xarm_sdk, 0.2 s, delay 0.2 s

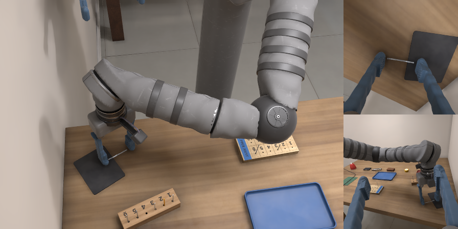R 399 69 294, 2 100 -7, 100 -2 2, 124. L 516 266 22, 5 0 -100, 99 10 5, 61. Camera 638 745 818, -30 -51 -80, -87 50 1
right.set_servo_cartesian([398.5, 68.7, 293.7, 161.5, -85.8, 107.2])
right.set_gripper_position(850)
left.set_servo_cartesian([516.3, 266.2, 22.5, 177.4, 0.0, 95.7])
left.set_gripper_position(418)

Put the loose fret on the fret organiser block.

left.set_servo_cartesian([515.7, 266.0, 15.1, 177.3, 0.0, 95.7])
